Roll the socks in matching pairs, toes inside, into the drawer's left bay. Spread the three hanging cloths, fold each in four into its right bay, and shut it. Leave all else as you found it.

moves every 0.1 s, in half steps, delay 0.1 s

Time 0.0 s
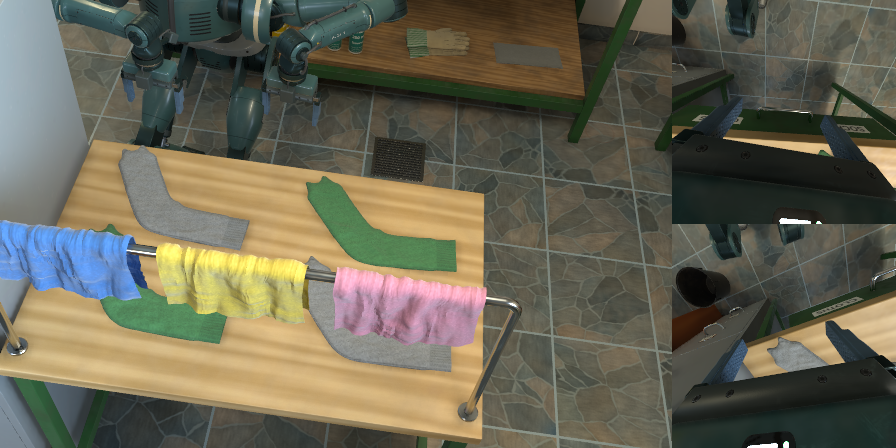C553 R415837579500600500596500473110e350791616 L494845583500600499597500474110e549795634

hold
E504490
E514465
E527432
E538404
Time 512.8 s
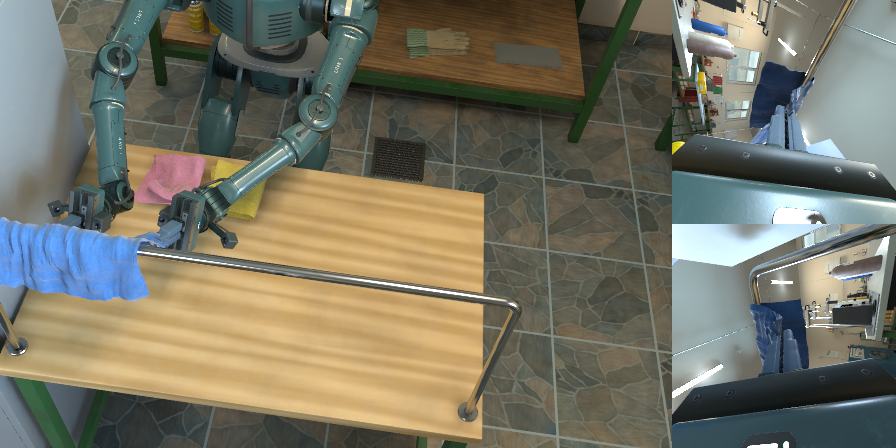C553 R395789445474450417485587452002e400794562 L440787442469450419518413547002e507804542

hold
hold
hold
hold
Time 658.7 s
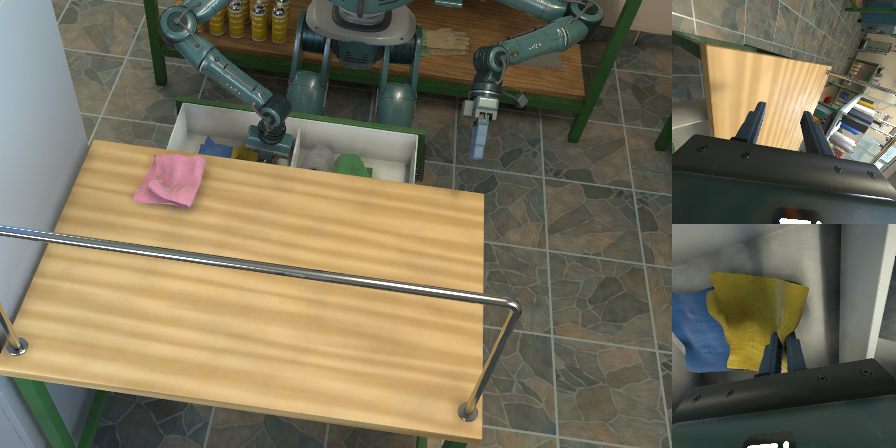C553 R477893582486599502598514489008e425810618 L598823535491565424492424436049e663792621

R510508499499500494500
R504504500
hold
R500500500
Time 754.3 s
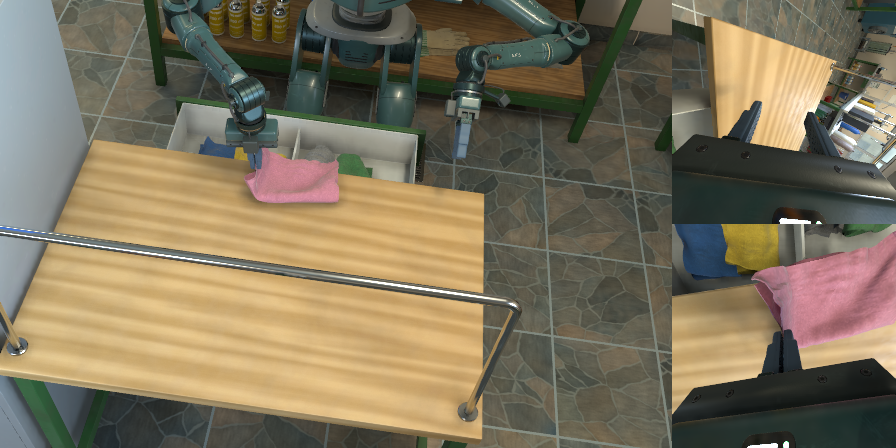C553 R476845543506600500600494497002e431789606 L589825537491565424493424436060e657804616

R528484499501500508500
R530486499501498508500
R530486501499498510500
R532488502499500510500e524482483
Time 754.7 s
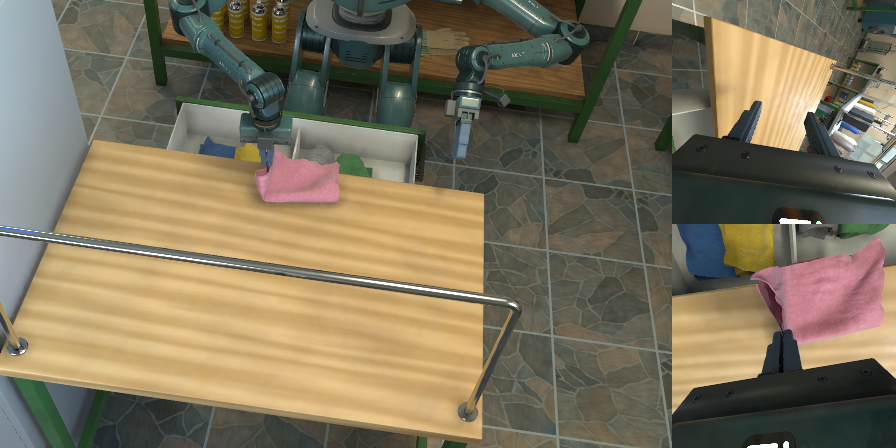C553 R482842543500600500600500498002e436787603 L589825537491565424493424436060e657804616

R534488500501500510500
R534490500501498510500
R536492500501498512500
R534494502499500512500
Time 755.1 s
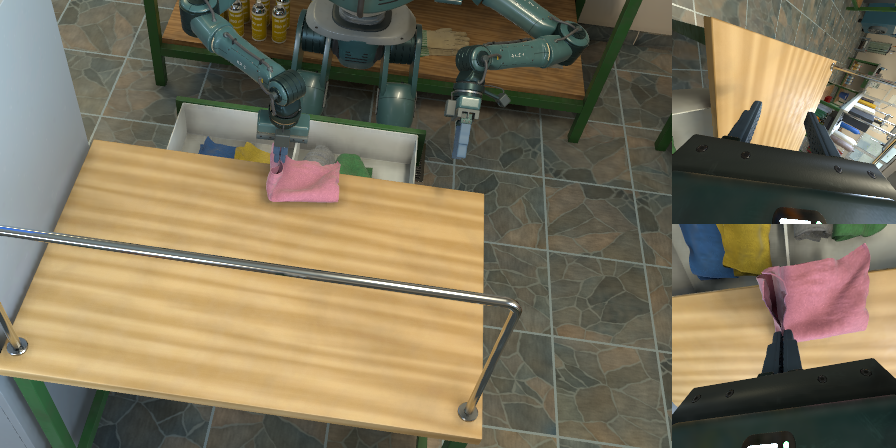C553 R490839543493600500600507499002e442784599 L589825537491565424493424436060e657804616

R534494500499500510500
R534498500499500510500
R534502500501500512500
R534504500501498512500
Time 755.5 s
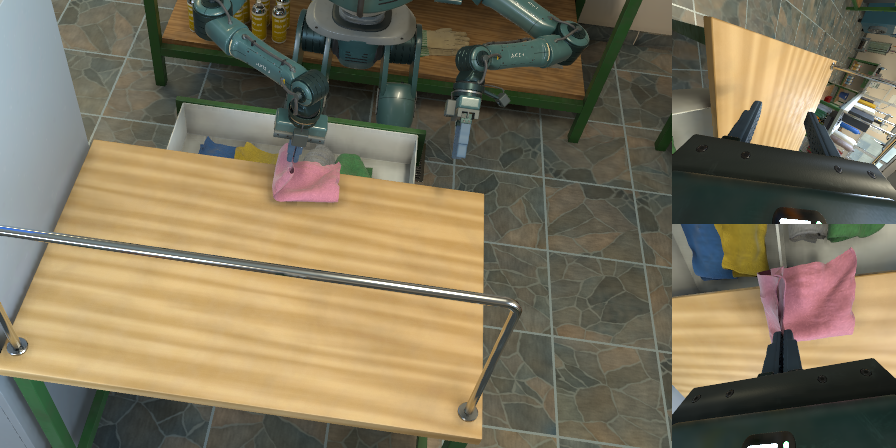C553 R497839543484599500599516498002e449783595 L589825537491565424493424436060e657804616

R532506500499500512500
R532510500499500512500
R534512500499500512500
R534514502501500512500
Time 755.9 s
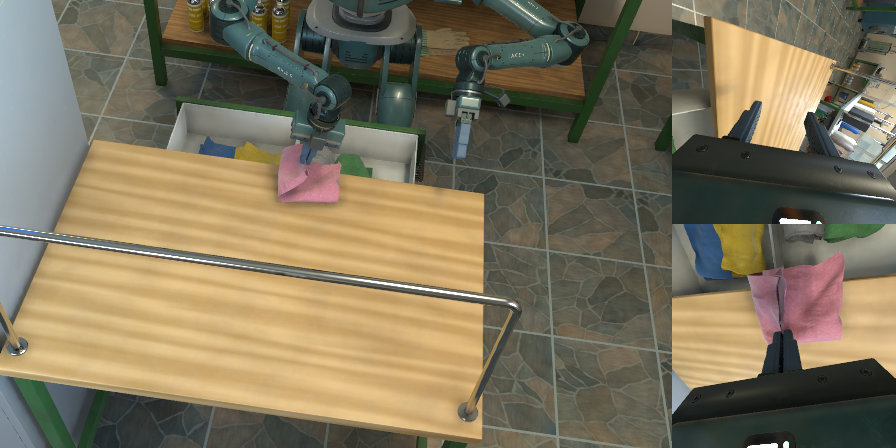C553 R504840543476597500597524499002e459783592 L589825537491565424493424436060e657804616

R530514501499500512500
R528514501500500514500
R528514501500500514500
R528518501502500514500
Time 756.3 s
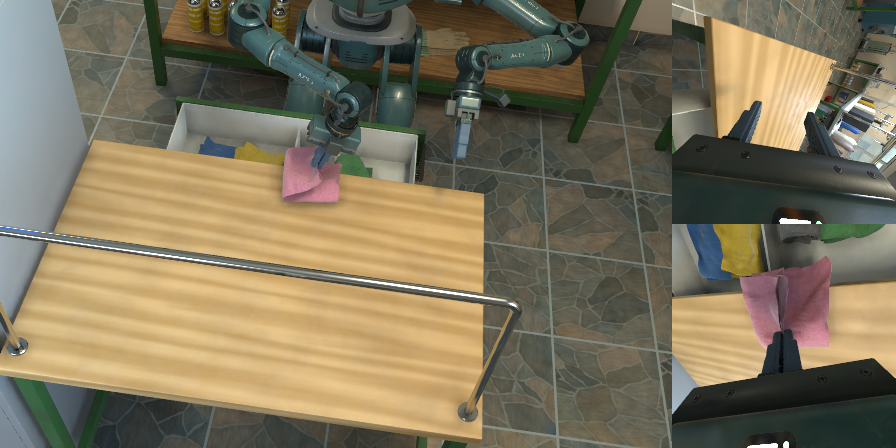C553 R510843543467594500594533499002e468784590 L589825537491565424493424436060e657804616

R526520501500500514500
R524524501500500514500
R522526499500500514500
R520526500500500514500
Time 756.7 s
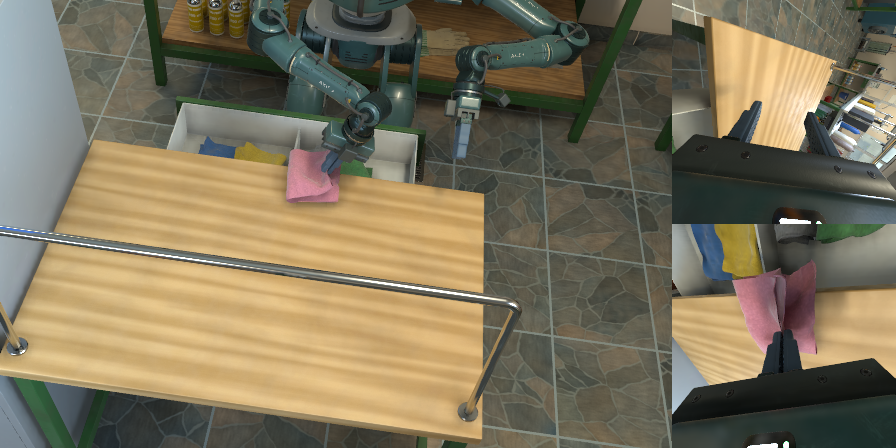C553 R516848544457590501590543499002e479787589 L589825537491565424493424436060e657804616

R518526502501500512500
R514520500501500508500
R508512499501500506500
R504506500
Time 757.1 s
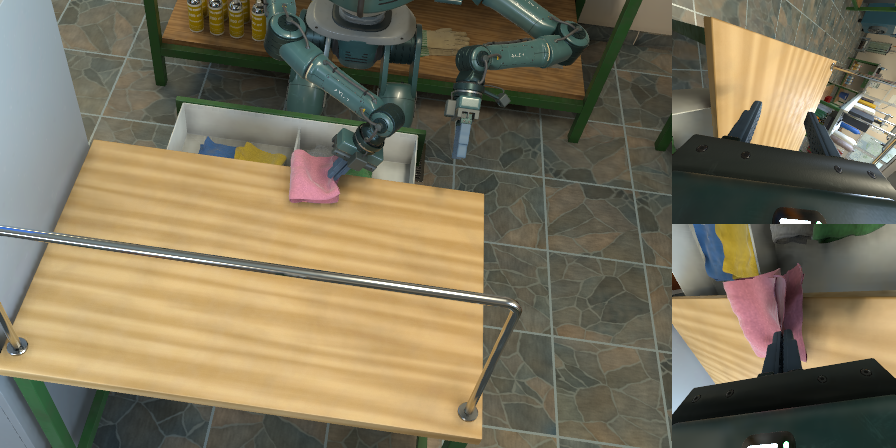C553 R519852543451587501587549499002e489790590 L589825537491565424493424436060e657804616

hold
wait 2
R500502500
R502504500498500502500
R504506502
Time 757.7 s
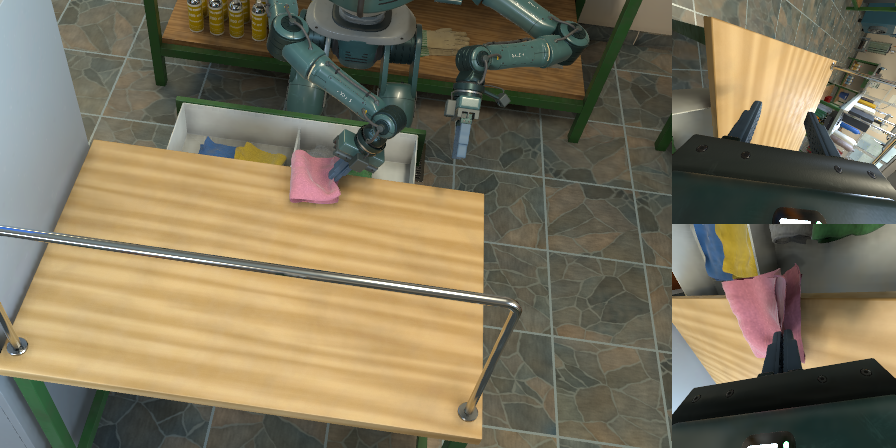C553 R520853544450587501587550499002e491791590 L589825537491565424493424436060e657804616

R506508501500498504500
R508510499
R508510499498500504500
R506506499e513498505
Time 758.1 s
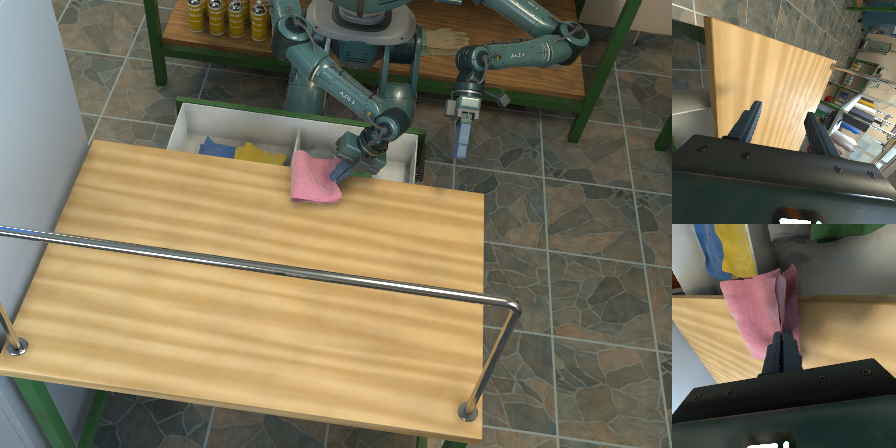C553 R521855544448585501585552500002e493792591 L589825537491565424493424436060e657804616

R504504502e510496501
hold
hold
R500500500
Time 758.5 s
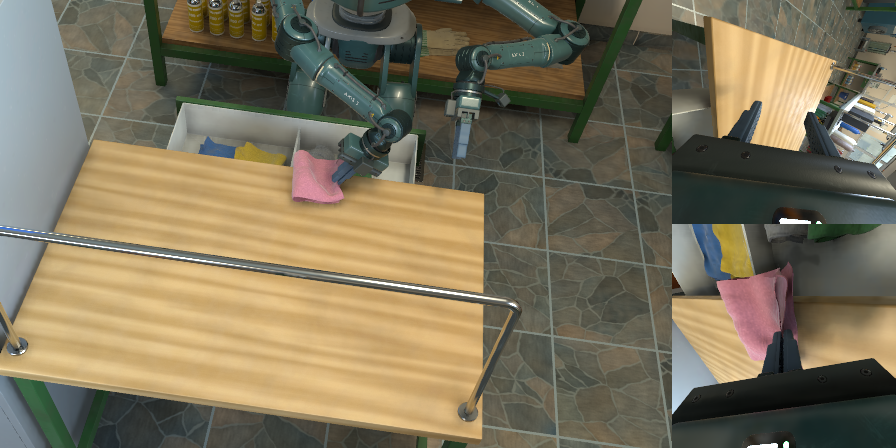C553 R522856544447585500585553499002e495792592 L589825537491565424493424436060e657804616

hold
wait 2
R500500500500500500510
R500500500502500500506
R500498500502500498507
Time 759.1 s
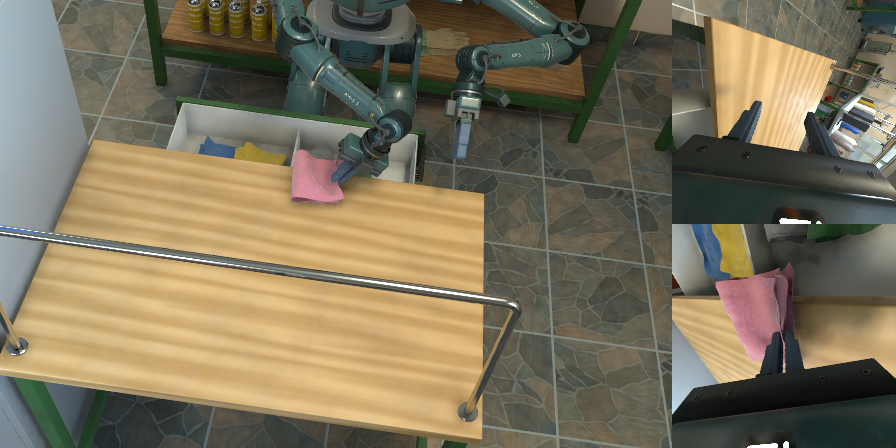C553 R522856544447585500585553499010e495792591 L589825537491565424493424436060e657804616

R502496500
R502496500500500498507
R504496500500500498500
R504496500500500496500
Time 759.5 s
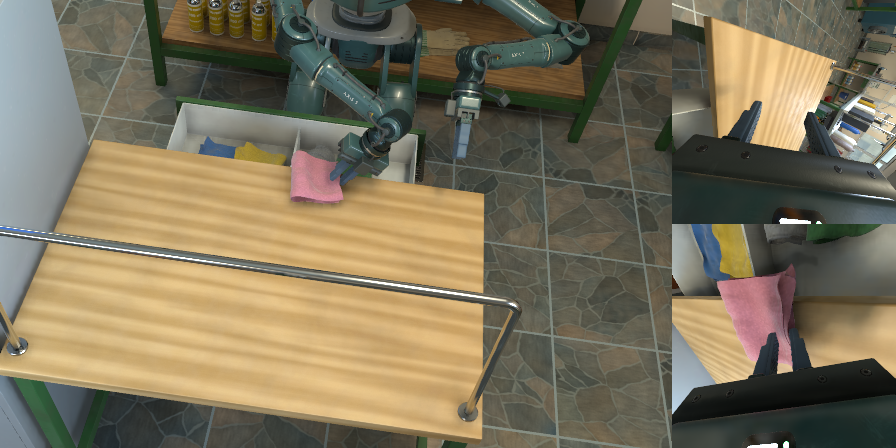C553 R522855544448586501586552499017e495792591 L589825537491565424493424436060e657804616

R508496499499500494500
R512496499501500494504
R516494500501500494500
R520494500499500494500
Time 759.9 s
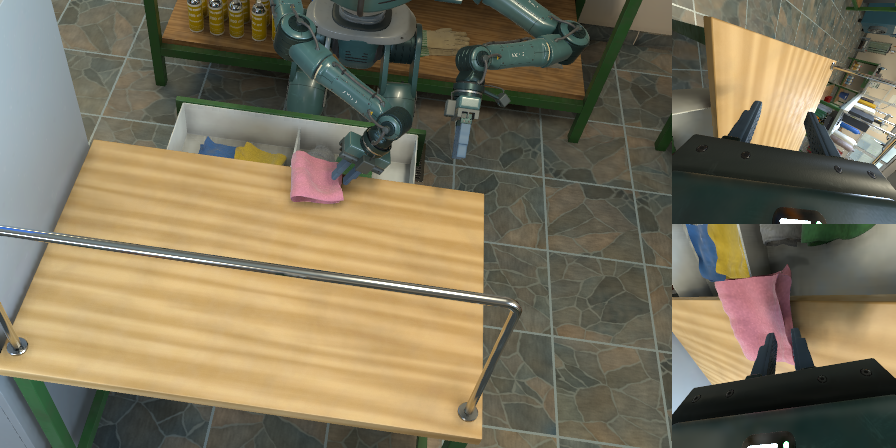C553 R524854543452588501588548499021e495791591 L589825537491565424493424436060e657804616

R518492500499500492500
R512490501499502490504
R507486505498506486500
R507482509498510484500
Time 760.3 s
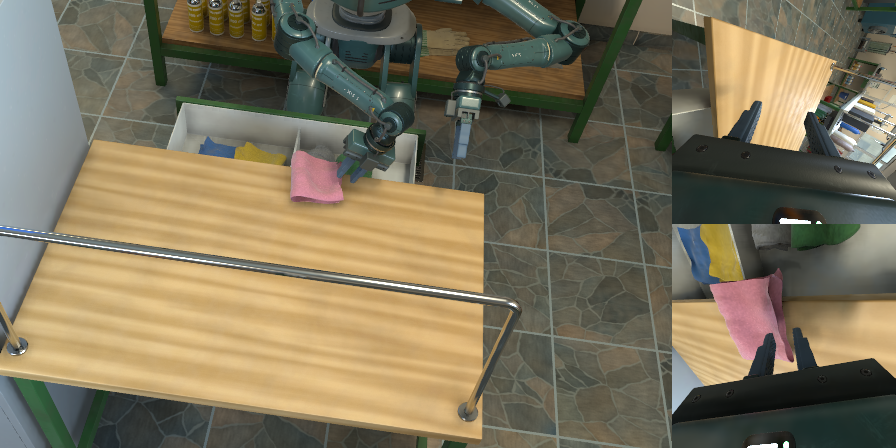C553 R527852544458591501591542498025e494790591 L589825537491565424493424436060e657804616

R506476513500510482500
R504472518500510482504
R500468520498510482500
R500466520498510482500
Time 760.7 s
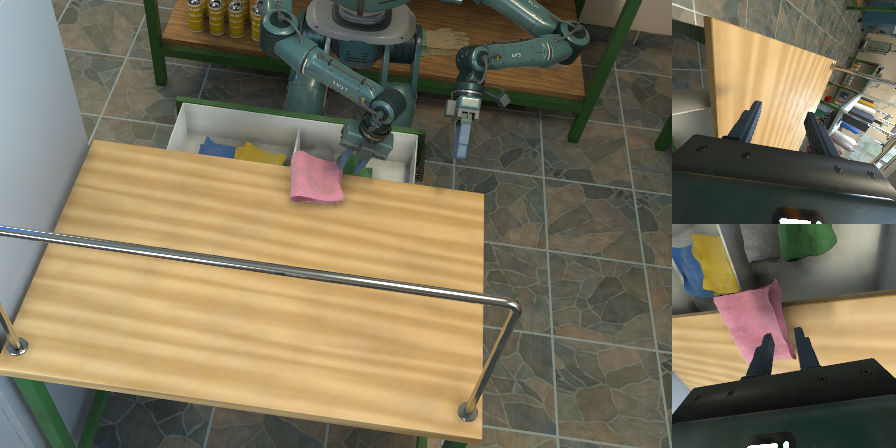C553 R528847547470595503595530491029e486788590 L589825537491565424493424436060e657804616

R498470518500508486500
R498478514501506490500
R499488508e486490500
hold
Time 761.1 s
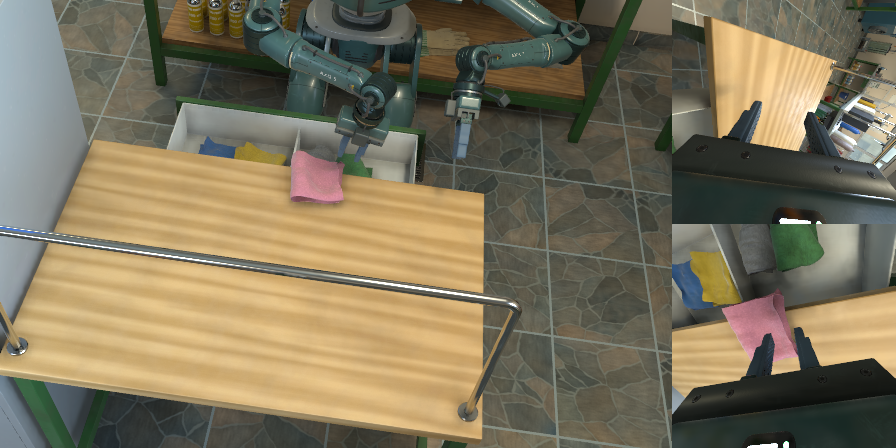C553 R528841550479598503597521486029e477786589 L589825537491565424493424436060e657804616

hold
hold
hold
R498500504500504496500
R495500509497508494504
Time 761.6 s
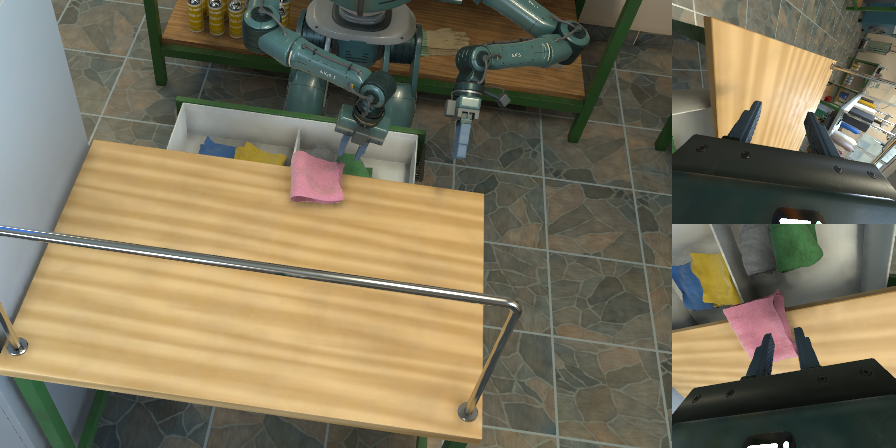C553 R528841551479598503597521486029e476785589 L589825537491565424493424436060e657804616

R491502513495514489500
R490502519492518485500
R487502524492522481500
R487502524492522481505
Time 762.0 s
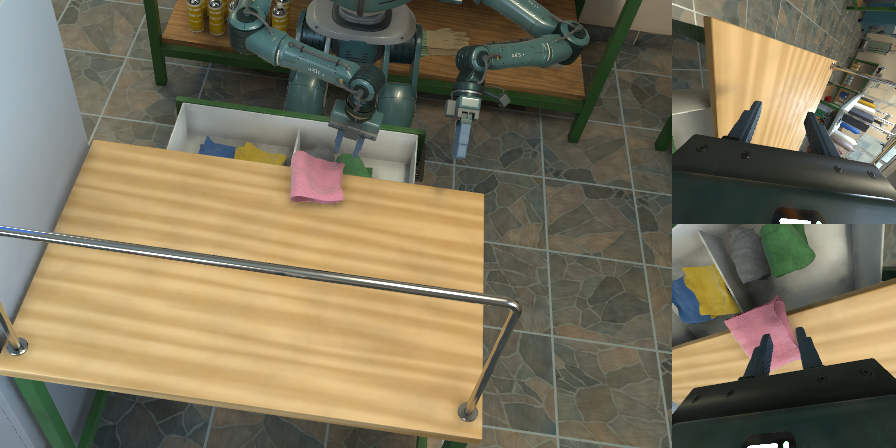C553 R526841554488599501596512474033e469787590 L589825537491565424493424436060e657804616

R486502522492524481500
R488502521492524481500
R488502521492522479500
R488502521490522479505
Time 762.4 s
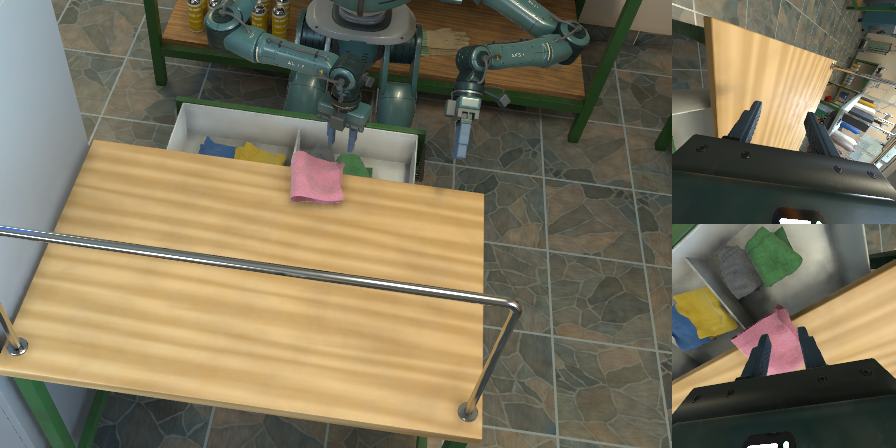C553 R524842559503600495591496458038e456790593 L589825537491565424493424436060e657804616

R488504519490524481500
R488502517492524481500
R490502517492522481500e453508526
R490504517492522481504e455510527
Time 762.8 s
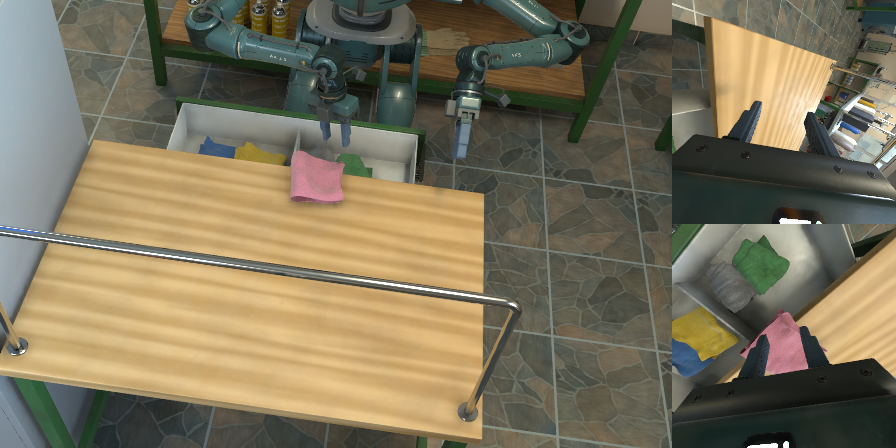C553 R521842563515598486581480444043e445794598 L589825537491565424493424436060e657804616

R490504517488524483500
R488506517488524485500
R488508516484524488500
R487512514485526490500
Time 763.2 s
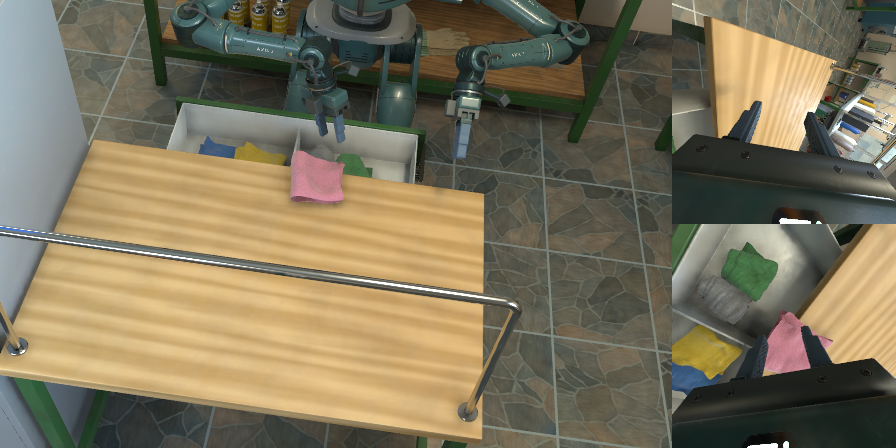C553 R519843566523594475567466434047e436796604 L589825537491565424493424436060e657804616

R488514516485526490500
R486516516485526490504
R486518516483526492500
R486520516483526492504
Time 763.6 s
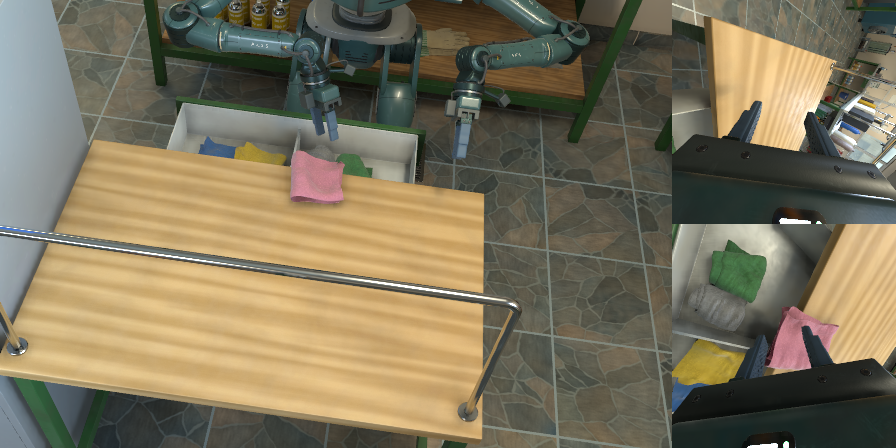C553 R516846569524588459550453428051e430801609 L589825537491565424493424436060e657804616

R487520514483526492500
R487522512485526490500
R489522509485526490500
R489522509483526492500
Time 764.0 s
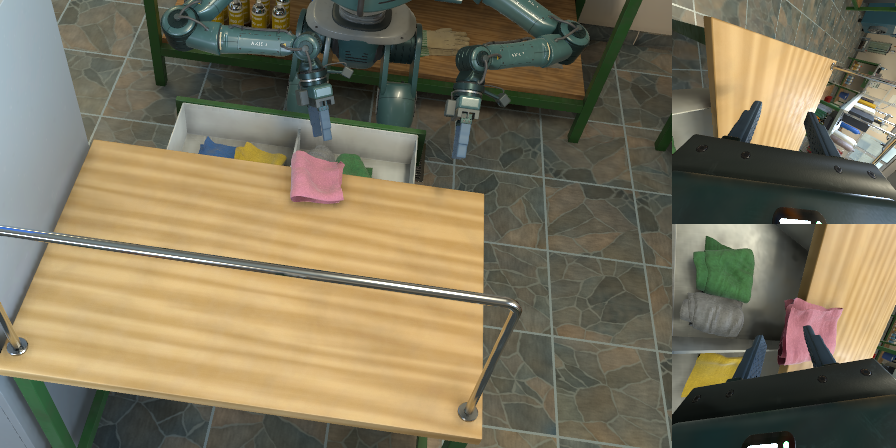C553 R513851572521581445533441426052e428808614 L589825537491565424493424436060e657804616

R493518505483526492500e509554525
R496518502483524492503e514564531
R496518496485522494500e518564530
R495518493485520496500e521558528
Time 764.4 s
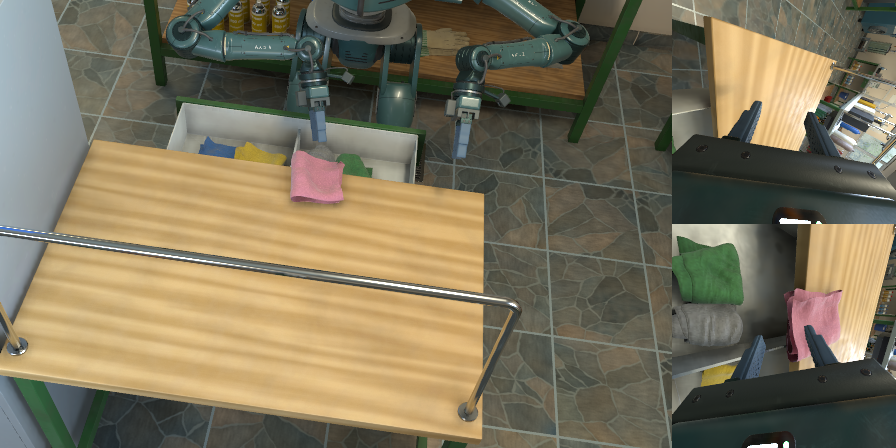C553 R512855573514573433516431429055e429818620 L589825537491565424493424436060e657804616

R497520488488518497500e523554528
R496520484488518499500e525550527
R496516480488518499500e527546525
R496512480488516499500e525540523
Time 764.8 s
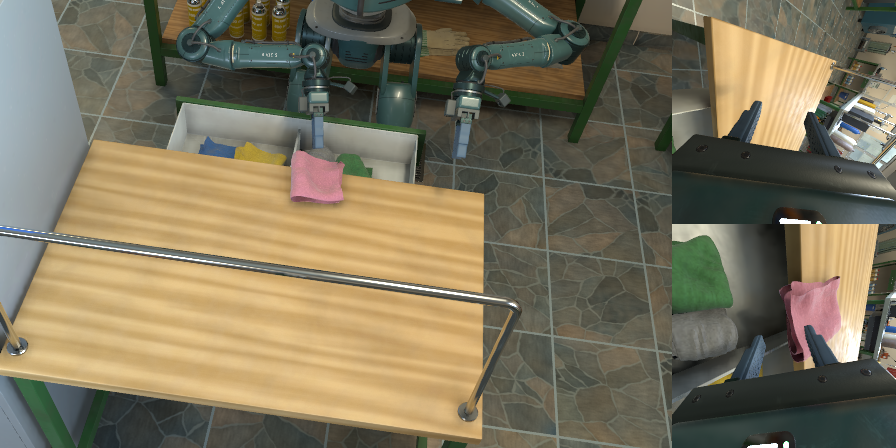C553 R511859570506566425505425434055e434830626 L589825537491565424493424436060e657804616

R498506480490510499500e520530518
R497502478494506501497e515518510
R499500474e515516508
R501498472500500500500e515518510
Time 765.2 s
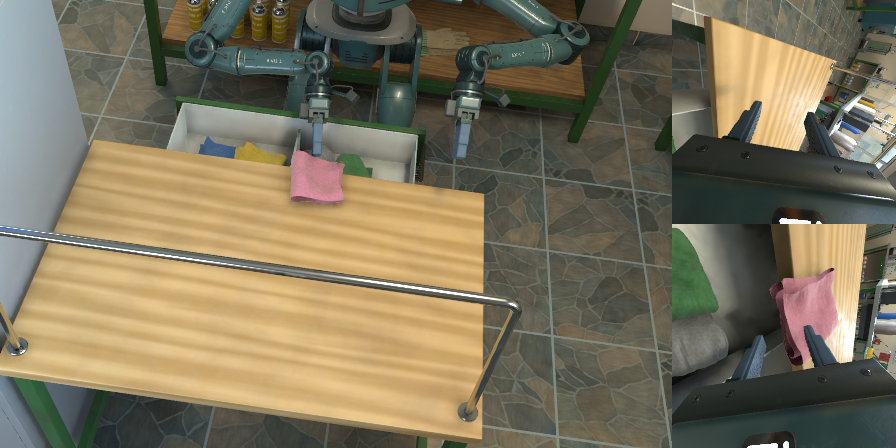C553 R511860566500561421500421439052e438836629 L589825537491565424493424436060e657804616

R501500472e517520510
R501500470e519518508
R501500476e517514508
R500500484e513510507
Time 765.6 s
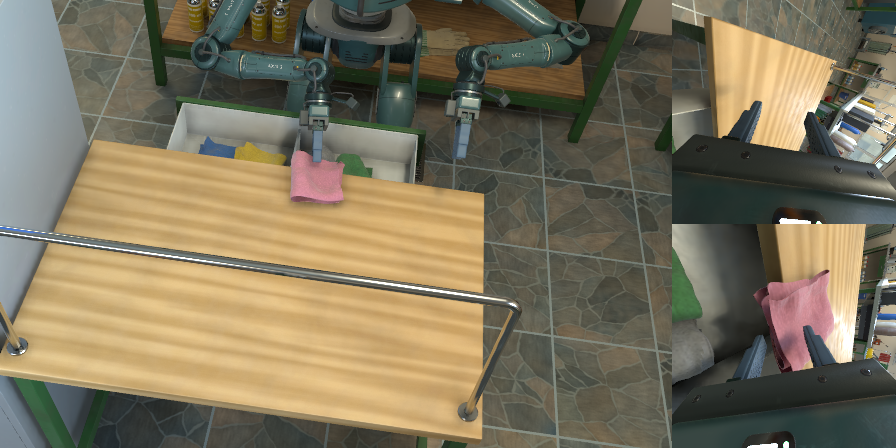C553 R511860560501562421500421438052e442840631 L589825537491565424493424436060e657804616

R499500492
hold
hold
R501502492e506504501
R500504484500500500504e510508503
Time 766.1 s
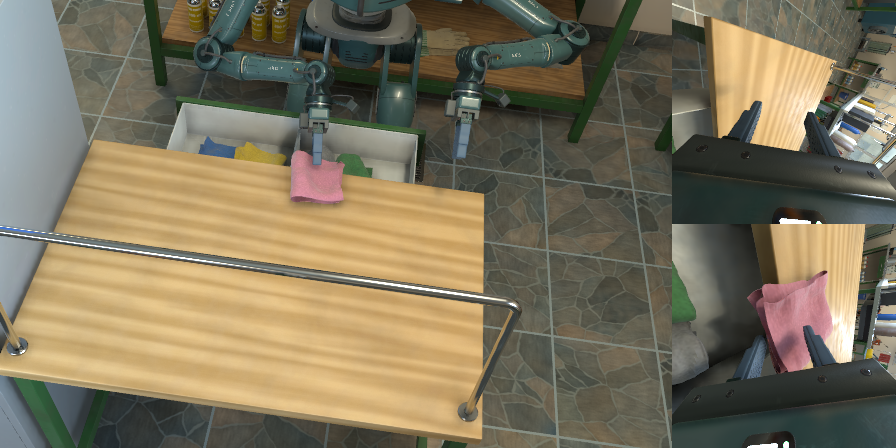C553 R511860558501562421500421438052e443841632 L589825537491565424493424436060e657804616

R500506484
R501502490500500500495
R499498494
R500496498500500500485
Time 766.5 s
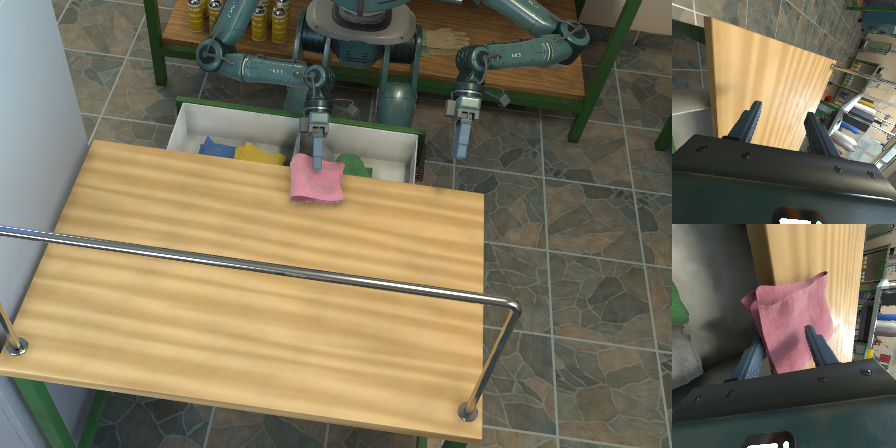C553 R511860555501562421500421438056e445842632 L589825537491565424493424436060e657804616

R500492502
R500490502500500500493
R500490502
R500492502500500500490
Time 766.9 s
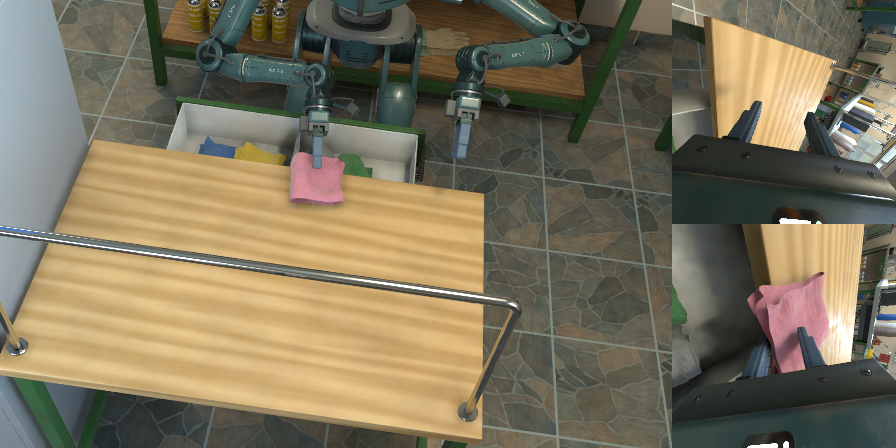C553 R511859555501562421500421438034e445842632 L589825537491565424493424436060e657804616

R500494504500500500490
R500496504500500500492
R500496504
R500498504500500500490
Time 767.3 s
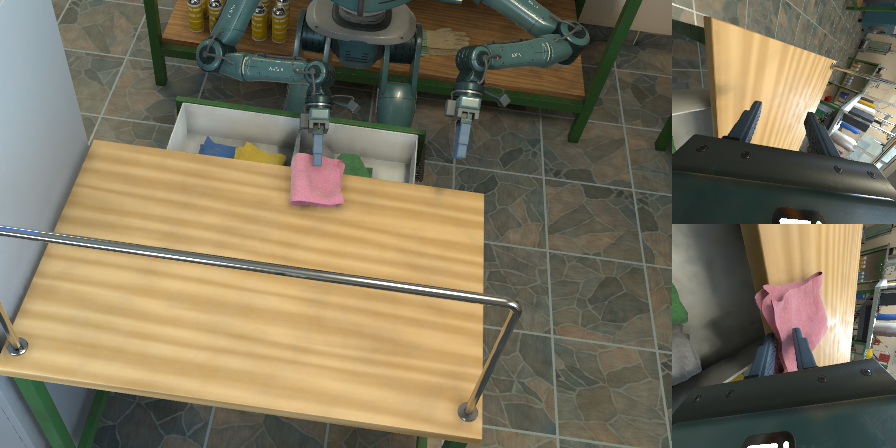C553 R511858556501562421500421438022e445842632 L589825537491565424493424436060e657804616

R500500504
R498502504500500500495
hold
R500502502500500500495
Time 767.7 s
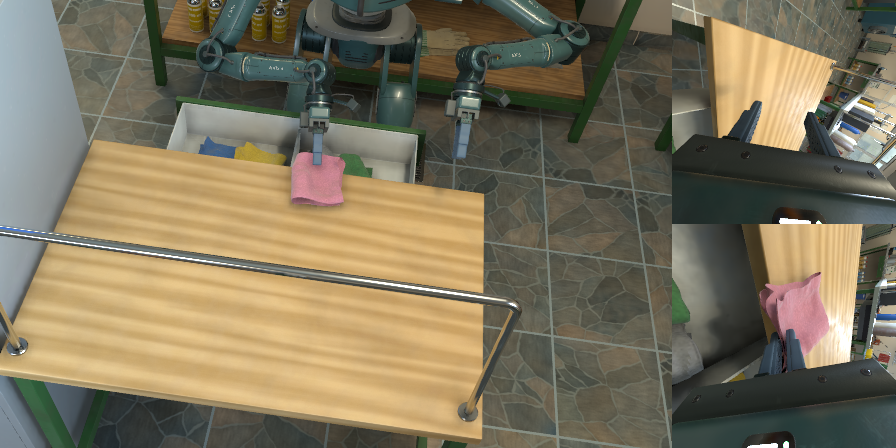C553 R511857557501562421500421438006e445842632 L589825537491565424493424436060e657804616

R500504502
R500506504
hold
hold
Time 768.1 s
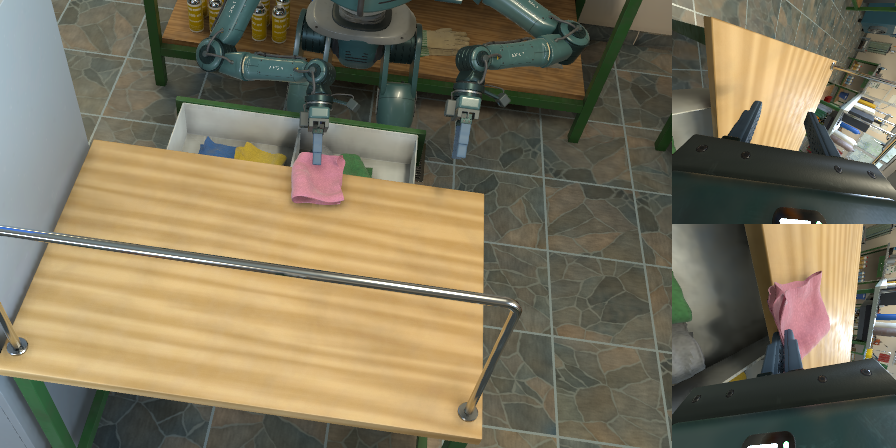C553 R511858557501561421500421439003e445843633 L589825537491565424493424436060e657804616

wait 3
R500498498
R500492498502500502500
R500484496506498501500
R500478496508496499500
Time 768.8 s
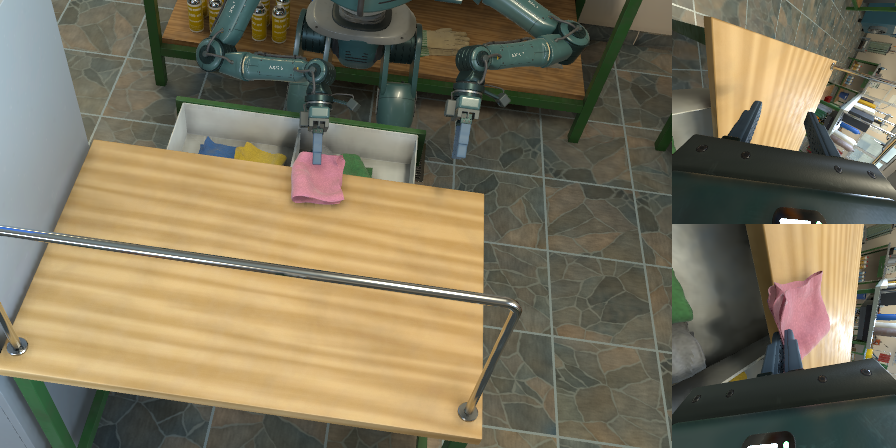C553 R511858557500562421501421438003e445842632 L589825537491565424493424436060e657804616

R500474498508496499500
R500474498508496501500
R500474498508496501500e499484478
R500476498508496501500e499484478
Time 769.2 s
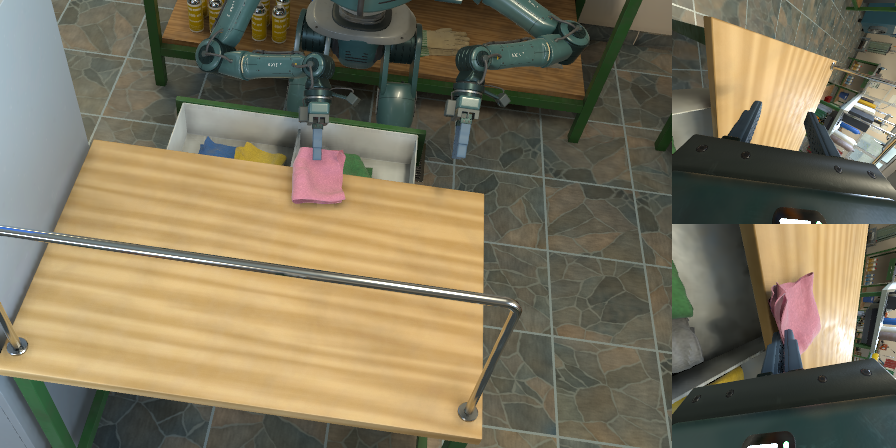C553 R511853557502566425503425434003e445841629 L589825537491565424493424436060e657804616

R500482498e500490486
R502488498504498500500
R502494500
hold
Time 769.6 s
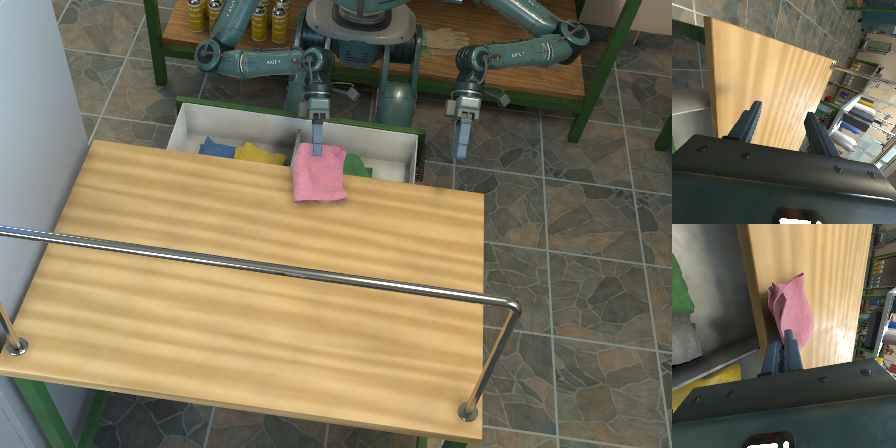C553 R511849556504570428504428431003e445838625 L589825537491565424493424436060e657804616

hold
R498494496502500500500
R497486492506498501500
R496476484512494503500
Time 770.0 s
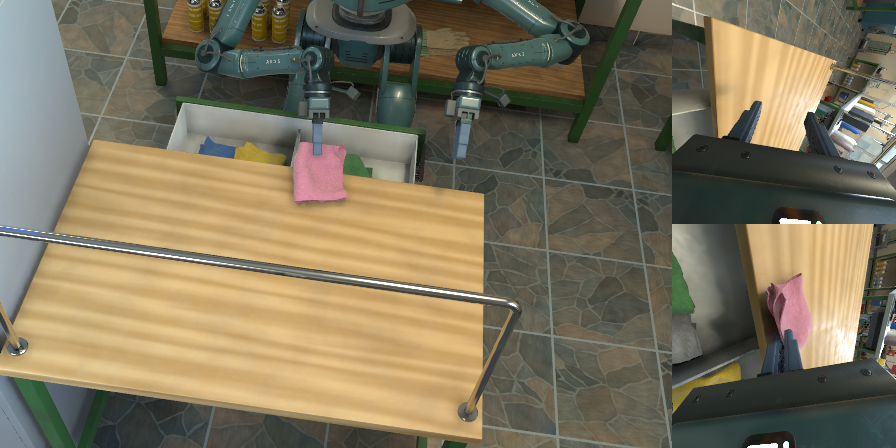C553 R511848556504570429504429430003e445838625 L589825537491565424493424436060e657804616

R494468479516490502500
R492464479520488502500
R490462481520488502500
R490464487520490502500
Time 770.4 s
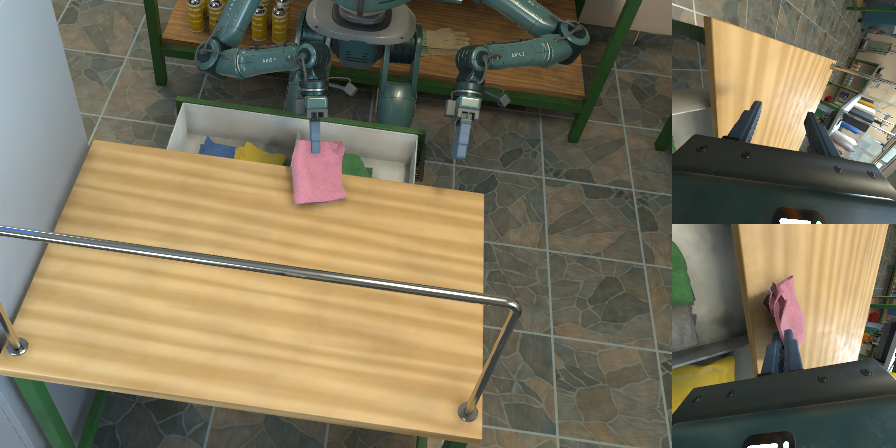C553 R509841552507579439511438422003e446833619 L589825537491565424493424436060e657804616

R489466493521488504500e500466468
R490468499519486504500e497466472
R488470503517484504500
R487472506515482504500
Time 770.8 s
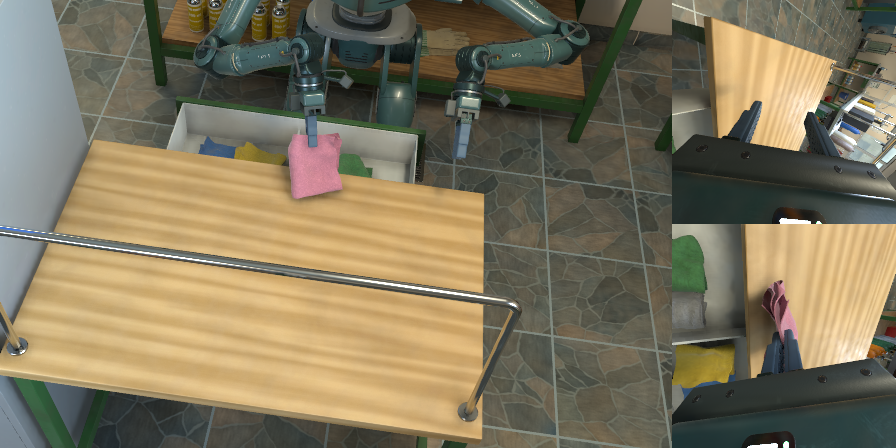C553 R507834551511586451520450416003e447826612 L589825537491565424493424436060e657804616

R485472508515482506500e484464482
R483474506515482506500e474452483
R481474506515482506500e470448485
R479476506515480504500e471450489
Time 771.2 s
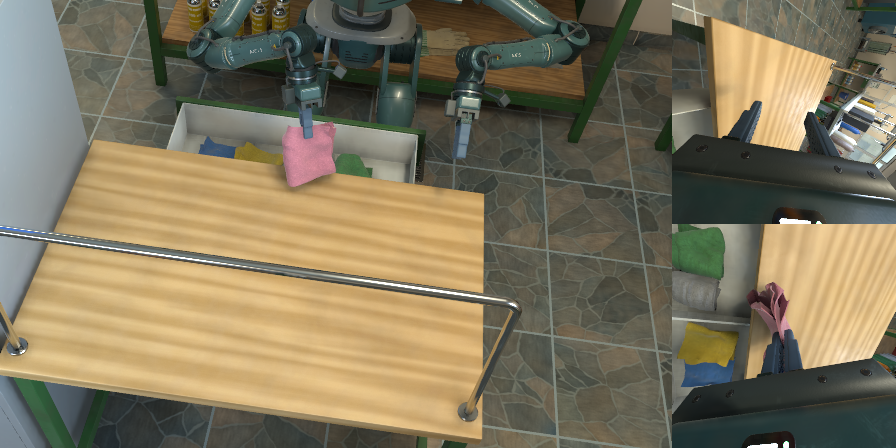C553 R504828552513592462533460414003e444819608 L589825537491565424493424436060e657804616

R479480508515480504500e473452493
R477486509515482506500e471454497
R477490509513482507500e474456499
R475496509511480507500e472462503
